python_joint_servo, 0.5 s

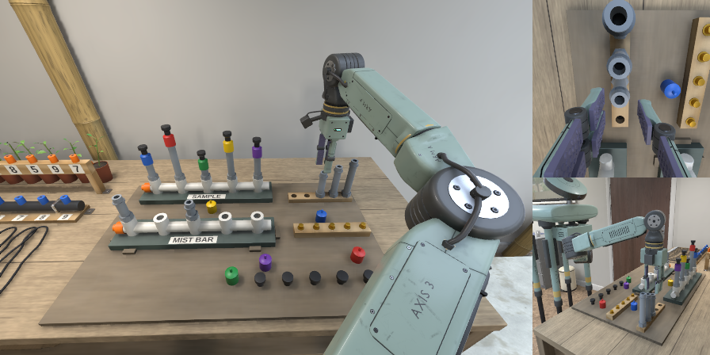R joints 53 109 -78 68 -76 108 -72, 790 -172 152, 0 0 -100, -100 -2 0, 35. Torso joints 602. Base. Head 0 35. Camera 244 0 488, 82 0 -58, 0 -100 0
arm.servo_j([0.928, 1.895, -1.362, 1.190, -1.334, 1.878, -1.261])
arm.gripper.move(0.035)
torso.move(0.602)
base.move(0.000, 0.000, 0.000)
head.move(0.003, 0.618)

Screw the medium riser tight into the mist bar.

arm.servo_j([0.932, 1.887, -1.365, 1.202, -1.339, 1.870, -1.256])
head.move(0.004, 0.616)
